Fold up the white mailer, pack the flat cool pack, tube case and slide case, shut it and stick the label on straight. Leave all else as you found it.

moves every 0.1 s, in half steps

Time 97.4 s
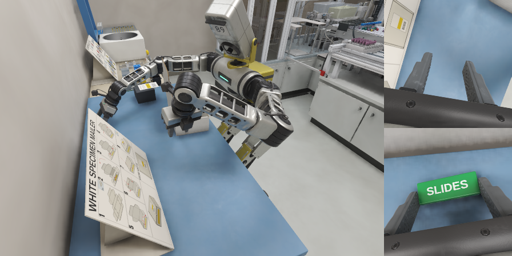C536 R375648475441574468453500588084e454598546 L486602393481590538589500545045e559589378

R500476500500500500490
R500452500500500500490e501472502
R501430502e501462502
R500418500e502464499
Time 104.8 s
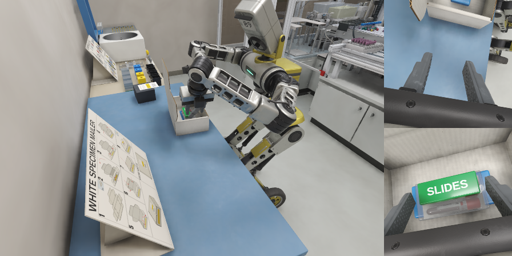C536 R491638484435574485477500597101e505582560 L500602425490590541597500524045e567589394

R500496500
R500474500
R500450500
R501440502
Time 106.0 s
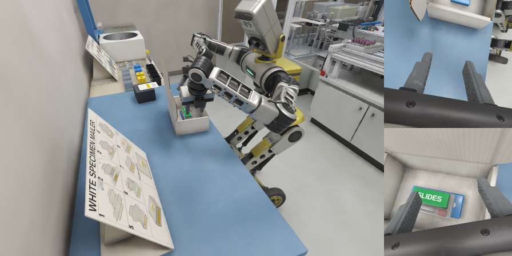C536 R485618499446571455438503578081e509579593 L500602425490590542597500524045e567589394

R484480543496464501495
R484480543496462501500e537514578
R484482543496462501495
R484480543497464503500
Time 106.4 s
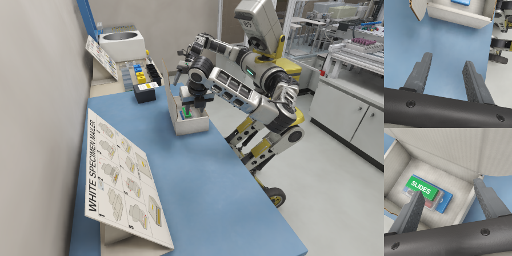C536 R482613508461569439418504557071e516583610 L500602425490590542597500524045e567590394

R486480542497464503495
R486480542497464503500
R487480544497462503494
R487480544497462503500
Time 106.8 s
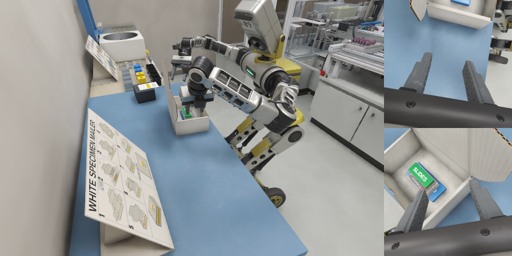C536 R479609518478566428405503532060e522589619 L500602425490590542597500524045e567589394

R487480544496462501495
R488482546496462501500
R488482546495462504495
R488480546495464504500
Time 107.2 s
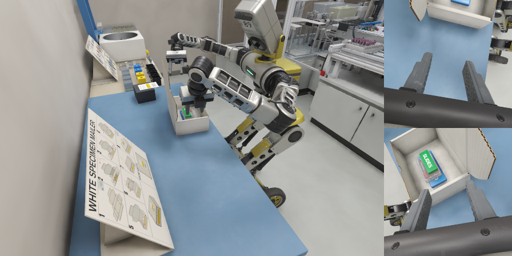C536 R476604528498563423400502504050e523593621 L500602425490590541597500524045e567589394

R488480546497464503495
R488480546497462503500
R489482543497466503500
R493490526498480501500e491492488
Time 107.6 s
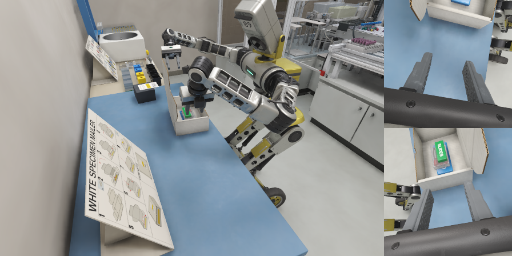C536 R473600538517561423402500478045e520593618 L500602425490590541597500524045e567589394

hold
R500500500
hold
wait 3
R497500499
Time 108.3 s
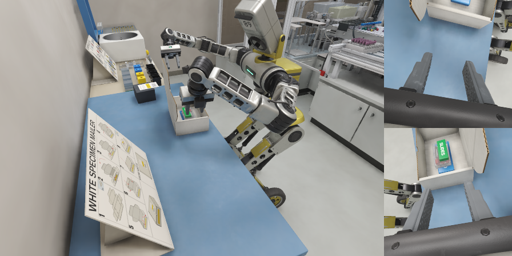C536 R473600538518561423403500477045e520592617 L500602425490590541597500524045e567589394

hold
hold
hold
R460506479501496497500 L468486517501496497500
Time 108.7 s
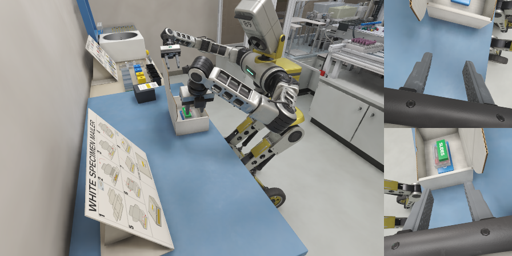C536 R472600538518561423403500477045e519592617 L500602425490590542597500524045e567589394

R421514458502494495500 L436472534500492496500
R428526447502494493500 L425472538500492494500e432462552
R455532447500496496500 L433476537500492496500e443458552
R484540444 L452498536499494498500
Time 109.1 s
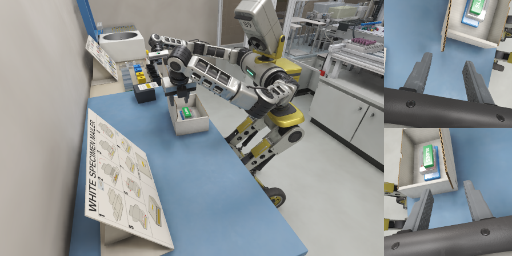C536 R459606526524561425404505473045e508592598 L484596434491591541595496530045e553582404

R506544444 L469526531
R510526464e500506500 L483546528500498500500
R504508488e501496502 L491552527
R500502496 L496538517
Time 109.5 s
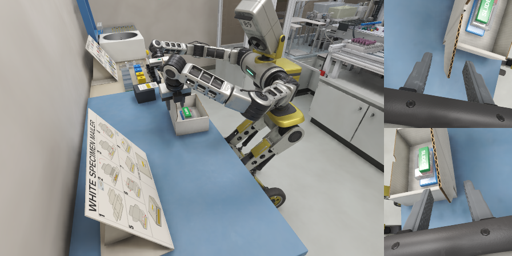C536 R460611520524561425404504473045e507594597 L481606440491591541595495531045e550585406

R502504495 L498518507
R502502495
L500502500
hold
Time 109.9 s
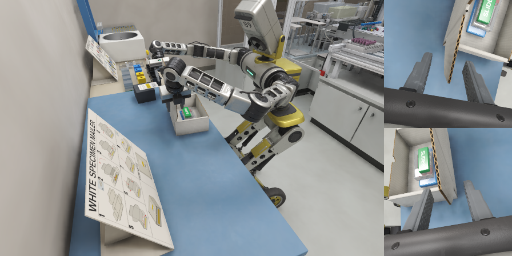C536 R461611519524561425404504473045e507595597 L481607441491591541595496531045e550586405

R500500500500500500460 L500500500500500500460
R500500500500500500460 L502500499500500500460
R500500500500500500467 L500500500500500500463
L500500500
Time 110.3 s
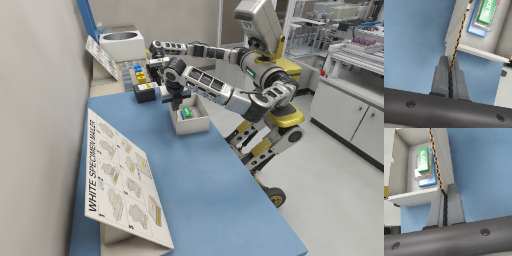C536 R460611519524561425404504473002e507595597 L481607440491591541595496531002e550586405

R500500500500502500500 L501500502500498500500
R507500502501514502500 L508500503501486502500
R514500503501528504500 L513500506499474503500
R519500503500534506500 L516500507500470504500
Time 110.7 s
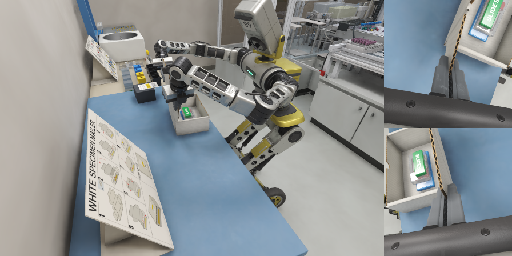C536 R462611519511562422401502488002e510595603 L483607441484591538590498543002e554587402

R518500502500536506500 L514500508500468504500
R515502500500536504500 L512500508500468504500
R514502499500534504500 L510500509500468504500
R512502497500534504500 L507500508500468504500
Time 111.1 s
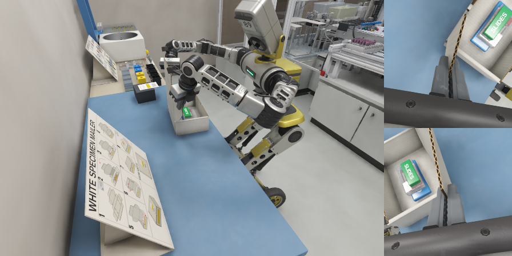C536 R466611519487561422401498515002e518595615 L485607443471590532577502564002e560588398

R511502496500536504500e523480525 L506500509500466504500
R510504494500536504500e521474522 L506500509500466504500
R510504494500534504500e513480512 L504502509500468506500
R508504493500534504500e509482507 L502502510500468506500
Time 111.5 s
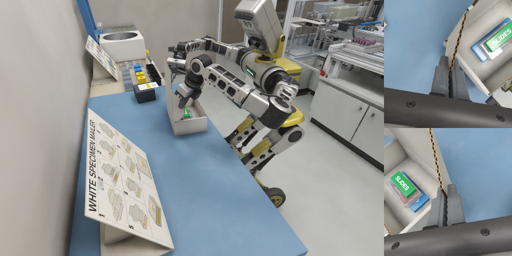C536 R468612518464558427409495542002e523591620 L486608445461589523558504581002e563587396

R505504490499534503500 L500502511502468506500
R504506488499534503500 L498502511502468506500
R502506489497534503500 L495502510502468506500
R501506487497534503500 L495502510502468506500
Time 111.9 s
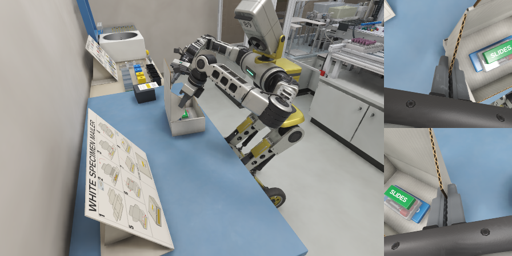C536 R469612516444555438423494564002e522588619 L486608447452587513535505593002e564586396

R499506486497536503500 L494502511502468506500
R496506484497536503500 L490502513502468506500e488486509
R493506483496534501500 L490502513502468506500
R491506482494534502500 L487504511503470507500
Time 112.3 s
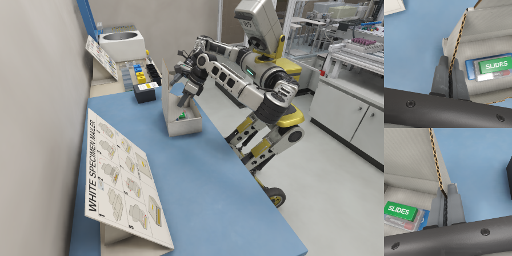C536 R469613512427551454444495583002e516587611 L484609449447585502510505599002e561584398

R491506482495534504500 L485504512503470507500
R488506481494534502500 L483502511505468507500
R486506482493534503500e470496434 L483504511505470507500
R488510481492534507500e472500434 L483506511503470512500
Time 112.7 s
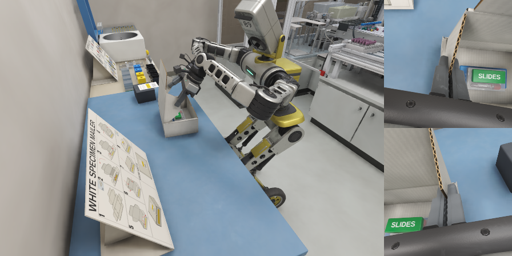C536 R466614508415546472468499595002e509587598 L480610452443582490486502599002e556582402

R491512482491530514500e476510439 L487510511503472518500
R493516488490522519500 L493514509501478523500
R494518491492514523500 L498516507499486526500
R499520496492508524500 L500518504498494527500
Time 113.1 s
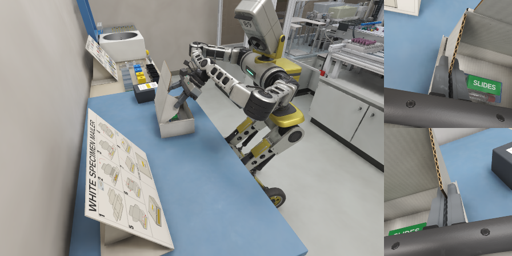C536 R465617506406529483483503599002e505590586 L479613453431570480471498596002e554584403

R500522500495502526500 L503520503495498526500
R503522501497498525500 L507520502493502526500
R503522503497498525500e497520497 L509520501492504524500
R505520502498496522500 L511520500494504522500
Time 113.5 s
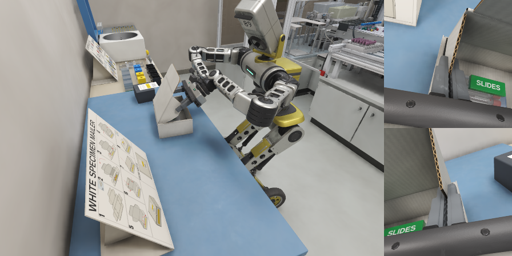C536 R466621506402509481481503598002e504596585 L481617454419554478473498596002e556588401

R505518502499496520500 L509518501495504519500
R503512503 L505512502496504512500
R501506502501500502500
R500502500 L501500502
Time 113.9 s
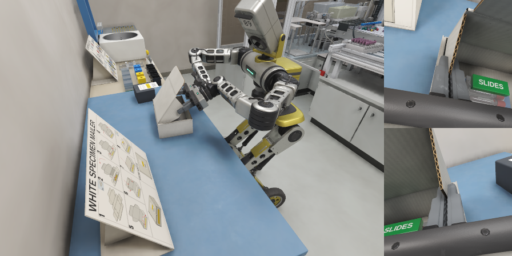C536 R467623507402501479479502598002e504599584 L482619454414547478474498597002e557591399

hold
L501500502502500499514
hold
hold
hold
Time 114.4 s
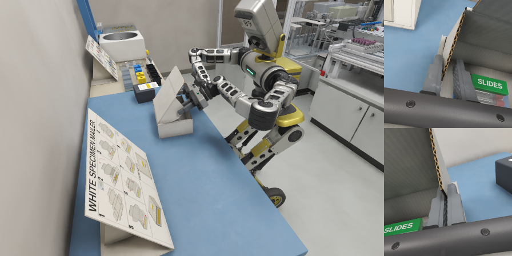C536 R467622507402501479479502598002e504599584 L482619454414547478474498597016e557591399

L506498500
L531482503500502500500
L556464506499504498503
L554464500499516496500
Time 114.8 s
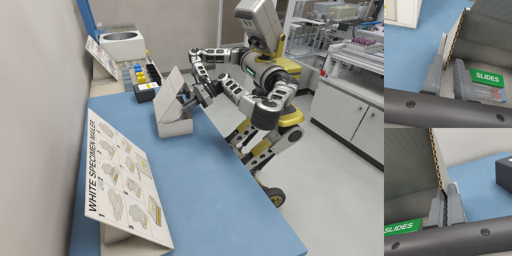C536 R467622507402501479479502598002e504599584 L488615455414547480476498597019e559590398

L535472491498530494500
L523476482497536493500
L520478479497536493505
L517480478499536492500
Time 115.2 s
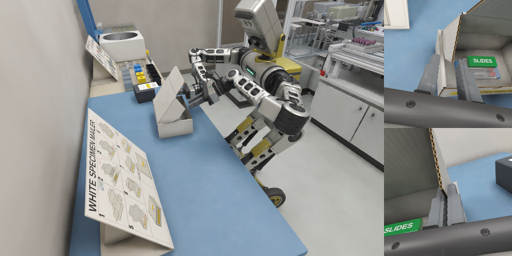C536 R467622507402501479479502598002e504599584 L495610452414551500500500600024e578590389

L517480476499536492503
L517478476498536494500
L517478476498536494500
L515478479499536492500
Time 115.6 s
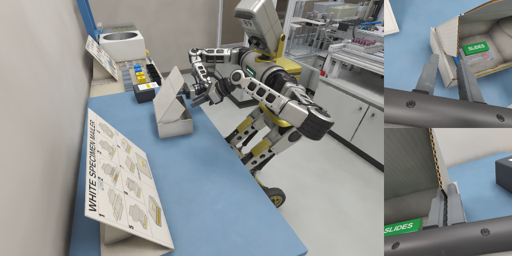C536 R467622507402501479479502598002e504599585 L499605446420556523528501596027e594592387

L512478480497536493512
L497478486495536493500
L479476491494536491511
L464476497493536492500
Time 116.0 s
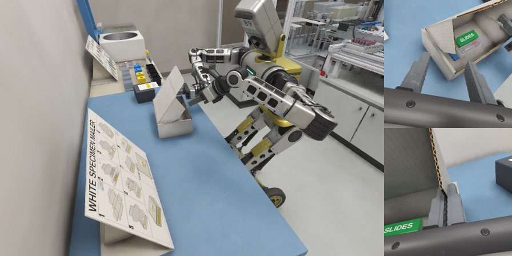C536 R467622507402501479479502598002e504599584 L498599443433561541553500585050e593591387

L458474497491536493512
L456474498491534493500e427474518
L454474499493534492511e430468523
L454474497493534492500e426470529
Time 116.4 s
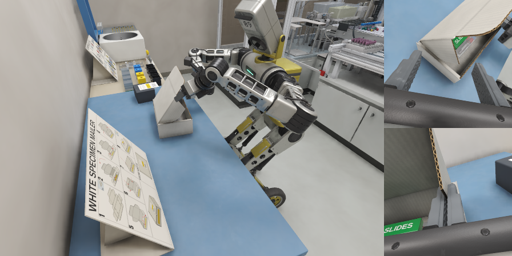C536 R467622507402501479479502598002e504600585 L489593443450568554574501568073e578586390

L455474496491534493511e418474537
L455476500491534493500
L454476509491534493508
L455480526487532499500
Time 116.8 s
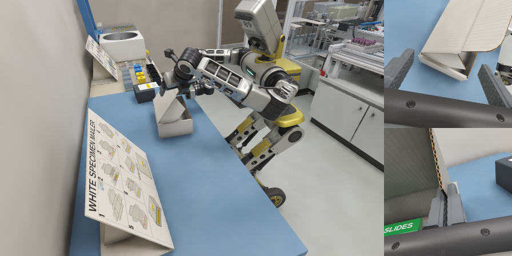C536 R467622507402501479479502598002e504600585 L479588443470574560589500545092e559580401

L453484544482528503508
L455488561478526504500
L460492574478522504500
L472496586484512502500
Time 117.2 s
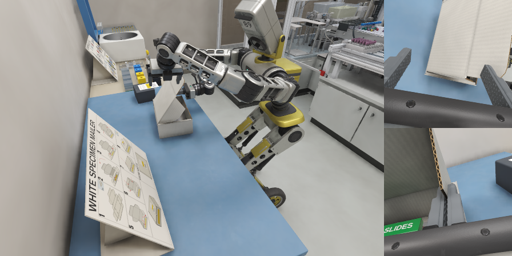C536 R467622507402501479479502598002e504600585 L469585456480582554597507525100e544573418

L484502590487504501500
L510514574485498500500
L534528553481496497495
L538542537479498495500
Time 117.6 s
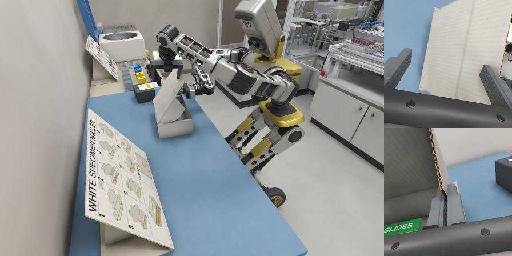C536 R467623507402501479479502598002e504600585 L471588472482588543597509523095e541570423

L531554535478498494490e504494499
L518566536476498494500
L509570535479498495478
L506562526489498498500
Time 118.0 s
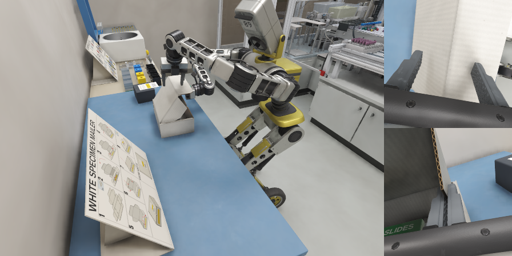C536 R466623507402501480480503598002e504600585 L476599480486595527597508522062e540569425

L502550510496498501494
L496540501498498511500
L489528498497500520495
L486520497496500523500
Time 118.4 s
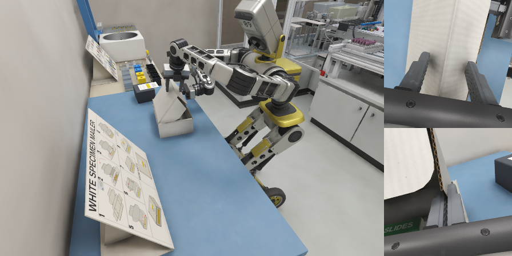C536 R467623507402502480480502598002e504600585 L476607481479595523596516522052e541571422

L481518497497500525480
L474518493498500527500
L472524494496500523500
L478522494499500513500
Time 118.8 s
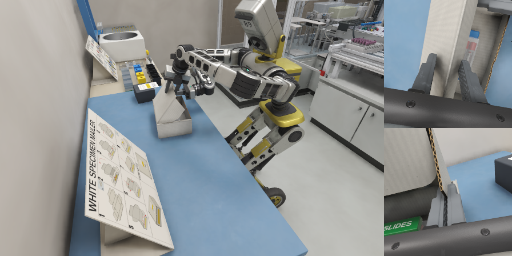C536 R467623507402502480480501598002e504600584 L471609480461590521591535521033e543573418

L490514497
hold
hold
R501498497498498501510
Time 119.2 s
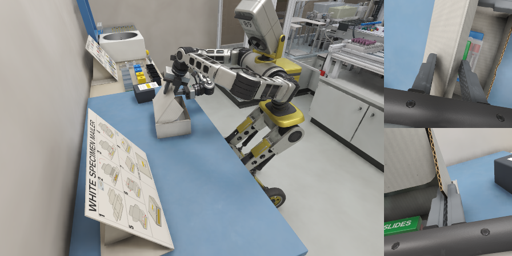C536 R467623507402502480480501598002e504600584 L470610480459589521591537521033e543573418

hold
hold
hold
R505500502
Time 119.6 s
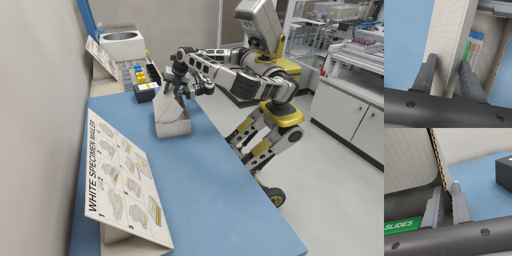C536 R467623507402502479479502598012e504600584 L470610480459589521590537521033e543573418

R535500508e499498498
R561500519503500501500e499496498
R537494546514500503500e508482531
R499488569526498507503e520466572 L499508498500500500508
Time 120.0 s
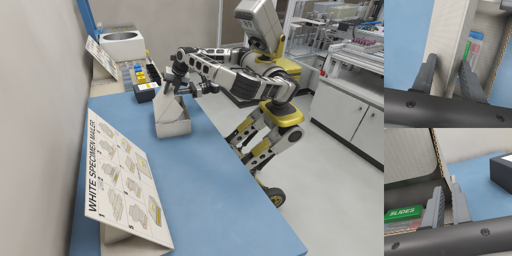C536 R475622512402502479479497598012e504598587 L470610480459589521591537521033e543573418

R482492569532496509500e526460578 L507518502498502505500
R480498557533496508500e528468571 L517526504499506509512
R480500549533496508500e528474560 L521532505501504502500
R479500545533496508503e531488557 L523536504500502494509
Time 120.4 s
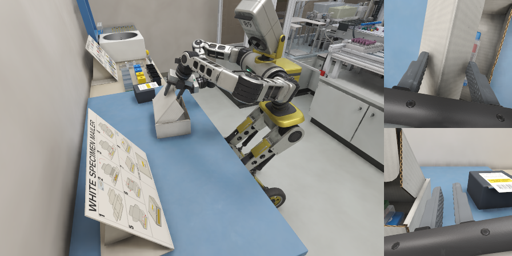C536 R471621525403501476477471593015e510591603 L473614480456587522589541519054e545575415

R481502544533496508500e535500562 L523538504500500489500
R481504544533494508500e540508559 L520536503502498489500
R480504542533494508500e542510559 L518532502500500489500
R479504538533496508503e539512551 L513528501500500489500
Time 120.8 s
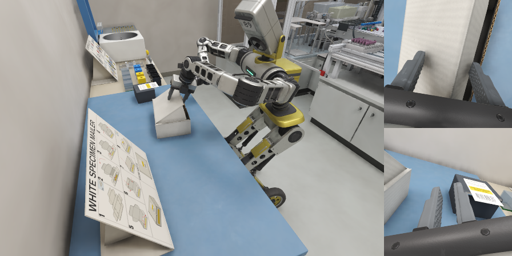C536 R467621535404501472476447581018e519592616 L478621482461589522592536519064e545577414

R481508533532496509500e536516542 L511522502502500482500
R482510531532496509500e534514536 L515520500503500475536e489504511
R481510529533496508500e533514534 L527516504503498475500
R483510528533494508500e532514528 L539516506502498482500
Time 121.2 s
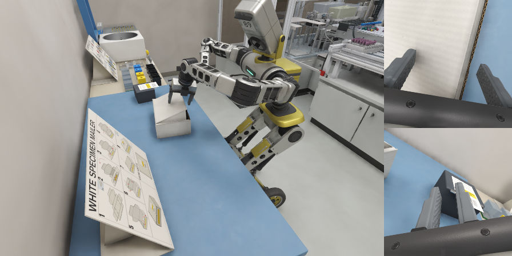C536 R463623542405501469478426564021e526595625 L482625482474594523596522520100e544578415

R482512526533494508500e530512527 L528518506501500491500
R482510526532496509504e526512522 L511526502
R483512528532496509500 L502530499500500496500
R483514528533496508500 L499530498
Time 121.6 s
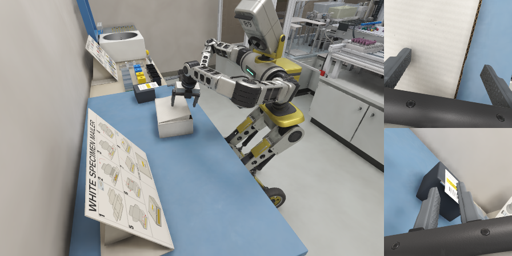C536 R459626548406503466482411543025e533597630 L486629483478595523596518520100e544579414

R481512529533496507500 L497524499
R480510527533494507500e524506517 L497520499
R482510526533494508500
R481514529532496509503
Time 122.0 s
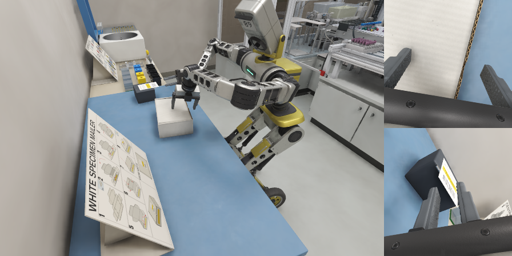C536 R455628554407506464487402517025e538598633 L486632483478595523596518520100e543580414

R481512529532496509500
R484512526531496507500
R489508515519498503500
hold
